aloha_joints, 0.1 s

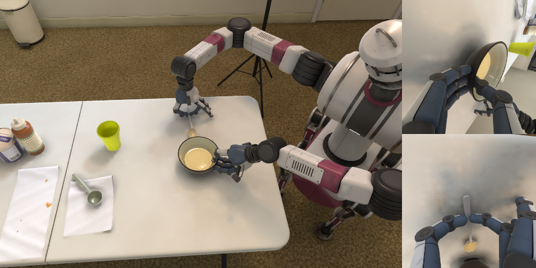R joints 147 102 69 105 94 89 41, 484 -561 10, 4 14 -99, -79 61 6, 2, tips 0 -12 128, 23 89 139, 0 8 132, -23 89 139. L joints 133 -10 74 83 75 34 37, 606 -311 56, 24 -66 -71, 24 -67 70, 2, tips 0 11 144, 23 -5 145, 0 -8 146, -23 -6 146. Torso joints 30. Camera 1088 12 967, -47 -39 -79, -66 75 2
[2.321, -0.182, 1.299, 1.446, 1.302, 0.598, 0.643, 0.02, 0.000, 0.011, 0.144, 0.023, -0.005, 0.145, 0.000, -0.008, 0.146, -0.023, -0.006, 0.146, 2.561, 1.783, 1.199, 1.829, 1.635, 1.550, 0.721, 0.02, 0.000, -0.012, 0.128, 0.023, 0.089, 0.139, 0.000, 0.008, 0.132, -0.023, 0.089, 0.139, 0.030]

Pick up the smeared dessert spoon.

[2.319, -0.180, 1.299, 1.448, 1.294, 0.594, 0.648, 0.00, 0.000, -0.002, 0.138, 0.023, 0.001, 0.143, 0.000, 0.002, 0.141, -0.023, 0.001, 0.143, 2.551, 1.784, 1.177, 1.827, 1.628, 1.515, 0.715, 0.00, 0.000, -0.011, 0.128, 0.023, 0.085, 0.142, 0.000, 0.001, 0.127, -0.023, 0.085, 0.141, 0.030]
